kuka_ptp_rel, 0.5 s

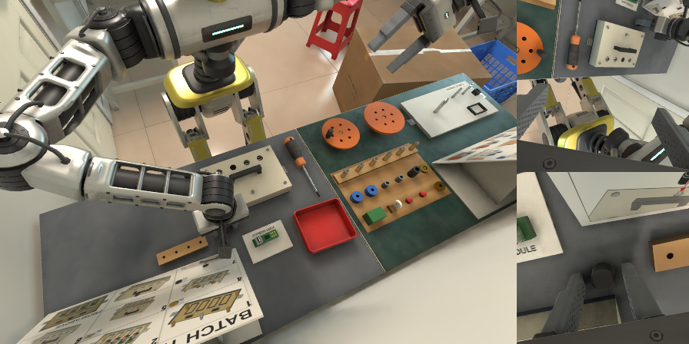R joints 98 41 -116 106 -89 68 -112, 421 -174 822, 0 0 -100, -8 -100 0, 40. L joints 107 78 -76 108 138 -94 39, 338 250 1119, -5 -64 -77, -7 -76 64, 110. Torso joints 358. Base. Camera 607 -212 1451, -40 26 -88, 48 88 5

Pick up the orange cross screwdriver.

R: PTP_REL {A1 6.22, A2 -7.77, A3 5.36, A4 0.75, A5 8.27, A6 6.31, A7 7.26}
R: GRIP(29.9)
L: PTP_REL {A1 -0.02, A2 -0.06, A3 -0.02, A4 -0.11, A5 -0.01, A6 -0.03, A7 -0.04}
